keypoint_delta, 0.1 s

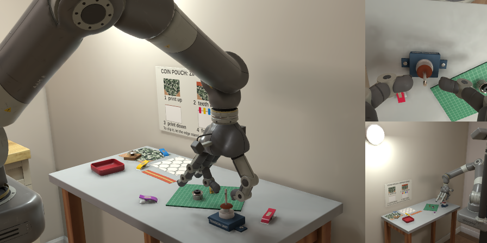R 77 402 949, -2 100 2, -67 -3 74, 38, tips 0 -32 158, 30 118 163, 0 30 160, -30 123 159. Base. Camera 476, -1 23 97, 100 6 0

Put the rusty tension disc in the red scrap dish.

R499521499504500498497500504t500500500i500505496m500500500r500502498 B500500500
